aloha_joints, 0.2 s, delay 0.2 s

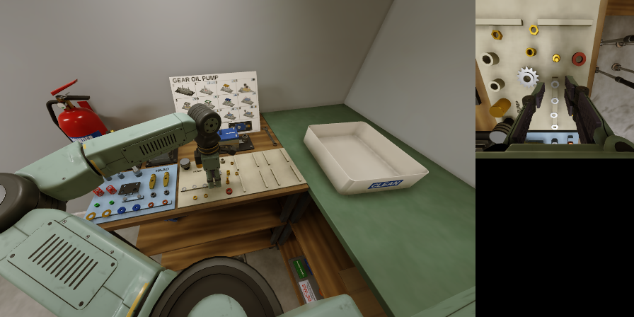R joints -58 104 81 124 74 90 27, 610 -40 46, 0 0 -100, -100 6 0, 36. Torso joints 598. Camera 235 -23 511, 68 -20 -70, -28 -96 0
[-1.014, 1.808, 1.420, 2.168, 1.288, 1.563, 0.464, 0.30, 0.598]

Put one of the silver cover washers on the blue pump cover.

[-1.013, 1.793, 1.451, 2.179, 1.318, 1.545, 0.459, 0.21, 0.598]
